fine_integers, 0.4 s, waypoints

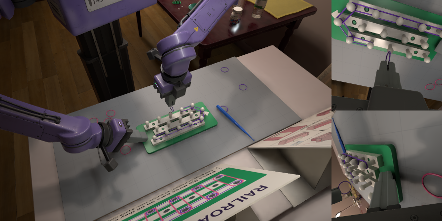R 444 -158 32, 20 76 -62, -15 -60 -78, 0. L 432 -34 106, -14 3 -99, -17 -99 0, 2. Base. Camera 760 -313 612, -48 38 -79, 64 77 -1
44371,-15750,3248,-22298,2801,-1423,0,43231,-3425,10558,-31090,2637,2179,154,0,0,0

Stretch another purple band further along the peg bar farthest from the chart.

44322,-15732,2272,-22454,2832,-1341,25,43214,-5904,10270,-30979,3884,2213,322,-3,2,4
